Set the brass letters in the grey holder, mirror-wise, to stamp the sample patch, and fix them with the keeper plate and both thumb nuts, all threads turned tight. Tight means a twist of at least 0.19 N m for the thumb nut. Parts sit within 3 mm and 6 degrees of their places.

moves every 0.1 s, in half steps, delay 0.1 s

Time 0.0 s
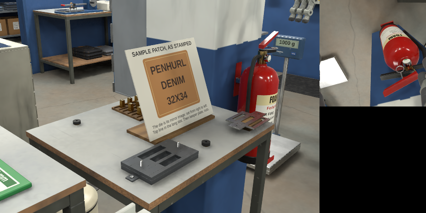C520 R639531564500600500410500457152t500408676i530590678m500590678r470590678e662406486

hold
Ri500503499r500503499
Ri500513494r500513494
Ri500520490r500520490
Ri500527483r500527483
Ri500521485r500521485
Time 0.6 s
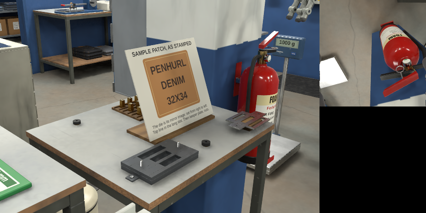C520 R639531564500600500410500457152t500407676i530611668m500590678r470611668e662406486

Ri500513490r500513490
Ri500507494r500507494
hold
hold
B500500502
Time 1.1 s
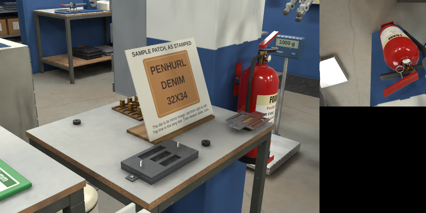C520 R639531564500600500410500457152t500407676i530624657m500590678r470624657e662406486

B500500506
B500500513
B500500519
B500500525
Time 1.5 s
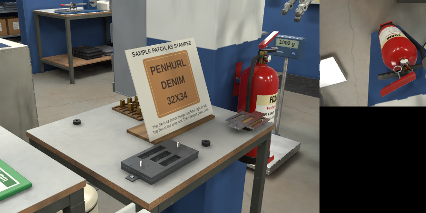C520 R635531563500600500411500455152t500407676i530625657m500590678r470625657e660406485

B500500531
R498500500 B500500537
B500500543
B500500548
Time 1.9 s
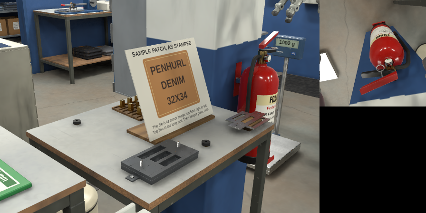C520 R622531558500600500416500446152t500407676i530625657m500590678r470625657e655406483

R500500498 B500500552
B500500557
B500500562
B500500566
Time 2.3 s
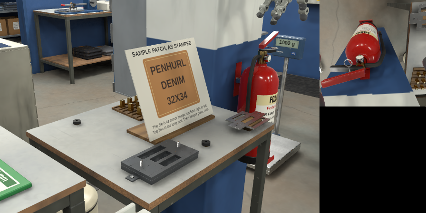C520 R603531546500600500426500432152t500407676i530625657m500590678r470625657e647406478

B500500569
B500500573
B500500576
R498500498 B500500578
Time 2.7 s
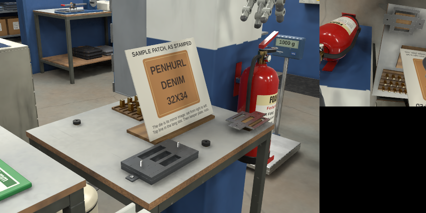C520 R581531527500600500443500418152t500407676i530625657m500590678r470625657e639406470

B500500580
B500500581
B500500582
B500500583
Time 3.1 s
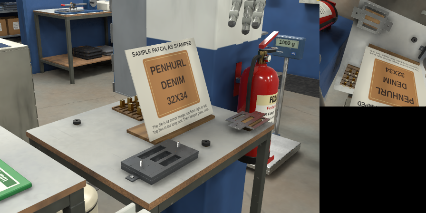C520 R562531500500600500465500406152t500407676i530625657m500590678r470625657e633406459

B500500583
B500500582
B500500582
B500500581
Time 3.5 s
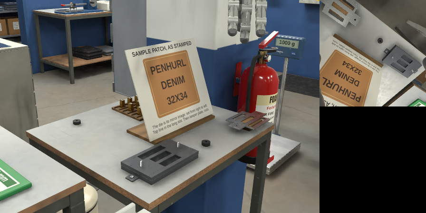C520 R550531468500600500490500400152t500407676i530625657m500590678r470625657e629406446

B500500579
B500500576
B500500573
B500500570
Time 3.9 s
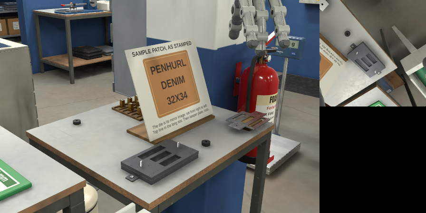C520 R547531436500600500514500401152t500407676i530625657m500590678r470625657e628406434

B500500567
R500498502 B500500563
B500500558
R500500502 B500500554
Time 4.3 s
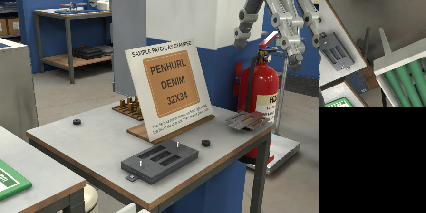C520 R550531409500600500534500406152t500407676i530625657m500590678r470625657e630406424

B500500549
B500500543
B500500538
B500500532
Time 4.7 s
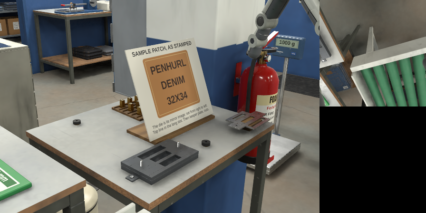C520 R556531390500600500547500412152t500407676i530625657m500590678r470625657e633406417

R500500502 B500500526
B500500520
B500500515
R498500502 B500500508
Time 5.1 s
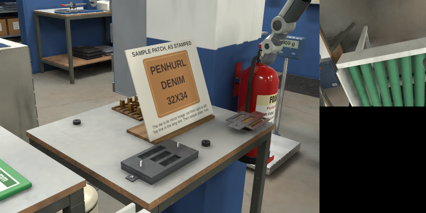C520 R560531381500600500554500416152t500407676i530625657m500590678r470625657e634406414

B501500501
B505500491
B511500479
B518499466
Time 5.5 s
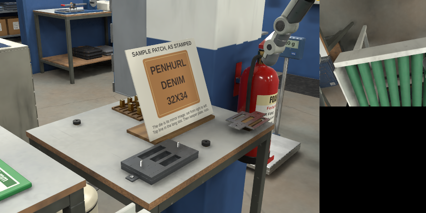C520 R558530382500600500553500415152t500407676i530625657m500590678r470625657e632406414

R496500500 B524499455
R496500502 B529499448
B534498439
B537498432
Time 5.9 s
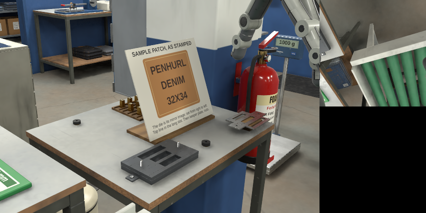C520 R541530395500600500540500409152t500407676i530625657m500590678r470625657e617406416

R498502502 B540497429
R500500502 B541497425
B541497426
B540497428
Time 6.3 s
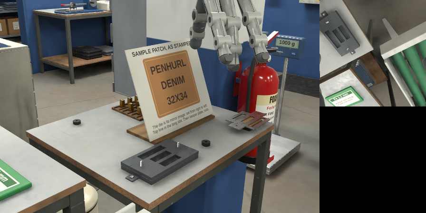C520 R518531419500600500519500402152t500407676i530625657m500590678r470625657e598406423

B539497431
B536498437
B531498445
B526499452
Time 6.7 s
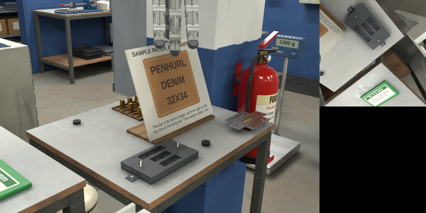C520 R503531445500600500498500400152t500407676i530625657m500590678r470625657e582406432

B521499463
R502500498 B515499473
B508499485
R502498496
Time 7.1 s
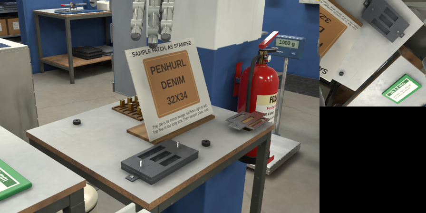C520 R498531460500600500487500401152t500407676i530625657m500590678r470625657e576406437

hold
hold
hold
R524490503500510500500t500503500m500497500 B500500500
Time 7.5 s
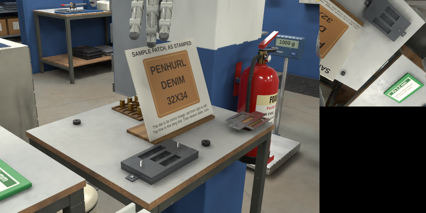C520 R498531459500600500487500401152t500407676i530625657m500590678r470625657e576406437

R552480504500522500500t500512500m500489500
R572476505500528500500m500489500
R580478507500532500500t500510499m500490499
R582478507500534500500t500508499m500490499
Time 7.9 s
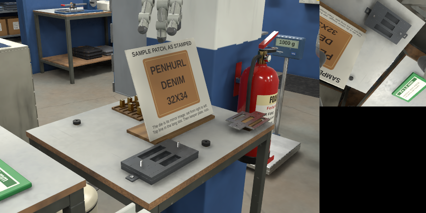C520 R510527460500600500471500404137t500418676i530625657m500579679r470625657e590401434

R584476507500534498500t500507500m500489500
R586474507500534498500t500507500m500488500
R584476507500534498500t500507500m500495500
R578476507498534498500t500507500m500495500
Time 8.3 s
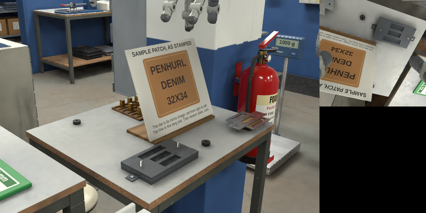C520 R529521462499600500446500416115t500427676i530625657m500565678r470625657e609399429

R570478506498530498500t500507500m500496500
R560484504500524496500m500499500
R546490504500518496500t500505500i500497502m500486500r500497502
R524496503500510498500t500500499i500500501m500498500r500500501
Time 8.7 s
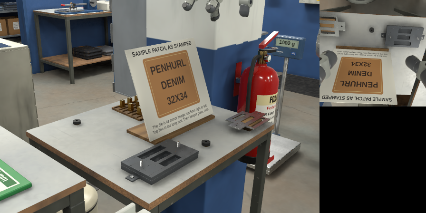C520 R543517462499600500430499429105t500434676i530625657m500562678r470625657e622400425

Rt500503500
Ri500502499r500502499
Rt500503500
R498500504t500504500m500495500
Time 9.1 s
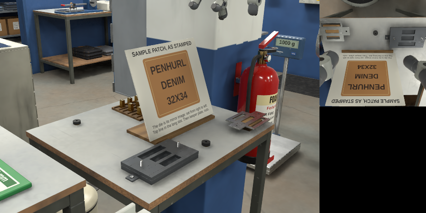C520 R545517463500600500428500431100t500436676i530625656m500559678r470625656e623400425

R487502522500500498500t500511500m500488500
R471506541498500496500t500512500m500488500
R456512558496500496500m500488494
R450518570496500496500t500506500m500488487
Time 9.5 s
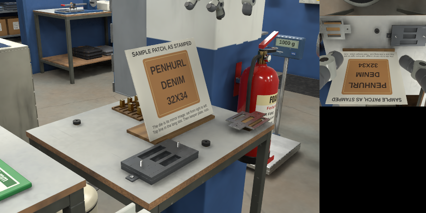C520 R541518469502600498428500431079t500446676i530625657m500548678r470625657e612399429

R447520576496500496500t500507496m500487484
R445522578496500496500t500511489m500489489
R445522580498500496500t500512484m500490494
R445522580498500498500t500512486m500491498
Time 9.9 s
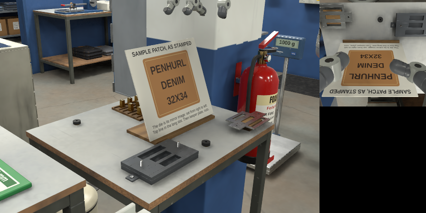C520 R529522486506600494428500431052t500457670i530625657m500532661r470625657e589402440

R445520580496500498500t500509491m500487499
R445520578496500496500t500506496m500489500
R445522578496500496500t500504499m500495500
R445524578498500498500t500504501m500497500
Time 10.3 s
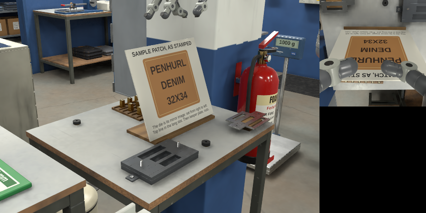C520 R517527504509599491428500431027t500468657i530625657m500519660r470625657e570411452

R445524578498500498500t500504501
R447526578496500496500t500508501
R447534578496500496500
R449542576498500498500t500506500
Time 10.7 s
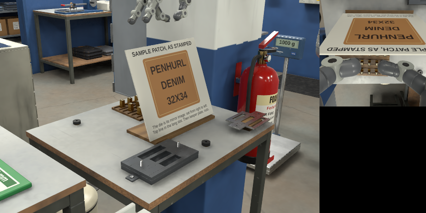C520 R505533521513598487428500431019t500474658i530625657m500517660r470625657e556426467

R454550570498500498500t500505500
R460556565498500496500t500501500
R466562559498500496500t500502498i500499501m500494497r500499501
R472566553496500498500t500502500i500499500m500499500r500499500
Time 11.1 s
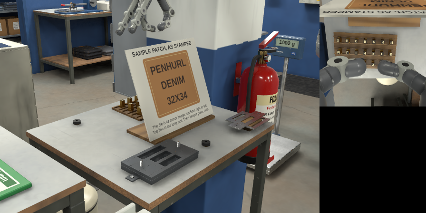C520 R495544537517597484428501431015t500479658i530625657m500517660r470625657e545447480

R479562541498500498500t500504499i500498501m500495498r500498501
R485556531t500501500i500502498m500503501r500502498
R491548516500500500500m500503501
R496538506i500505496r500505496
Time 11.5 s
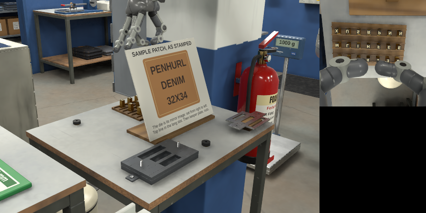C520 R491558545519596482428501431010t500481657i530621661m500514659r470621661e542464488

R498520502i500504496r500504496
R500506500i500502498r500502498
hold
hold
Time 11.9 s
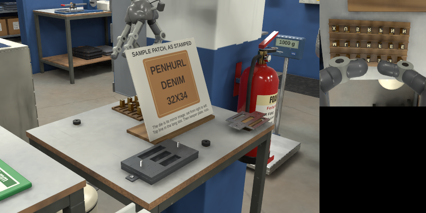C520 R491562546519597482428501431012t500481657i530625657m500517660r470625657e542466488

hold
R498508500e498510498
R500522500e498526498
R500538500e500538500
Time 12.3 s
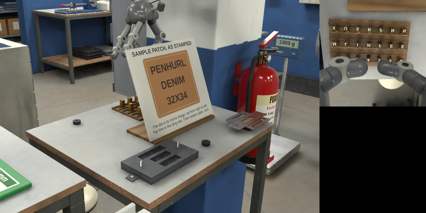C520 R491563546518597482428500431012t500481657i530625657m500517660r470625657e541468488

R500548500e500544502
R500552500e498546502
R500546500e500542500
R500536500e500538500
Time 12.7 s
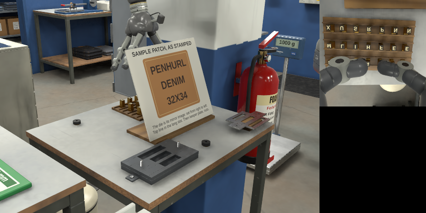C520 R491574546518597481428501431012t500481657i530625657m500517660r470625657e541478488

R502538500e500540500
R500540500e500542500
R500542500e500542500
R500534500e500538498
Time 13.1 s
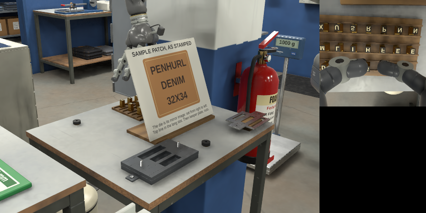C520 R491583546518597482428501431012t500481657i530625657m500517660r470625657e541487488

R500518498e502526498
Re502508502
R500500500
hold
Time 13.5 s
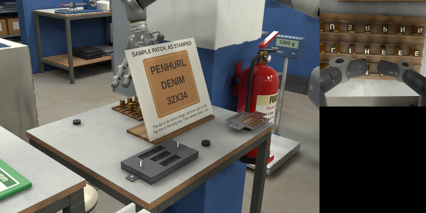C520 R491586546518597482428501431012t500481657i530625657m500517660r470625657e542490488

hold
hold
R505508486
R509518470
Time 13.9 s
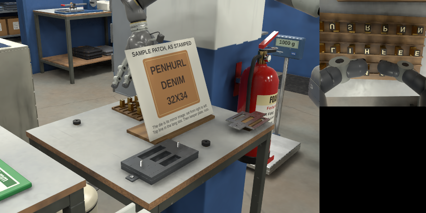C520 R491587545518597482428501431012t500481657i530625657m500517660r470625657e542489488

R510524458500500502500
R512528454
R515532459502498502500
R513532468
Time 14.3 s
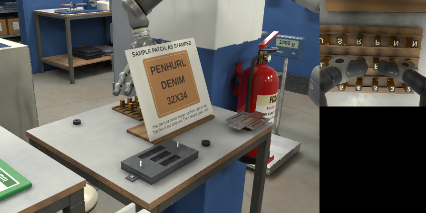C520 R494593536517597482428500431012t500481657i530625657m500517660r470625657e542482483

R511528480
R510524490
R506514496
hold
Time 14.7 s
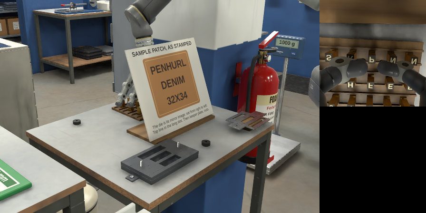C520 R496599532517597482428500430012t500481657i530625657m500517660r470625657e542481482

hold
R500504502
R498510502
R498512500
